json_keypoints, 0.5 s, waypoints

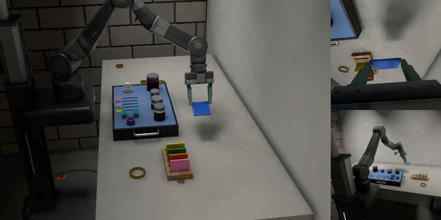R 624 -334 168, 0 -40 -92, 100 0 0, 69. Base. Camera 314 -1698 903, 11 87 -49, 99 -13 -1
{"arm": {"points": [623.4, -285.7, 277.7, 579.1, -334.2, 167.9, 668.0, -333.9, 167.9]}, "base": [0.0, 0.0, 0.000]}

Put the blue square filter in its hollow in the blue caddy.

{"arm": {"points": [550.2, -265.0, 326.4, 510.3, -266.5, 206.5, 589.4, -266.6, 206.2]}, "base": [0.0, -0.1, 0.000]}
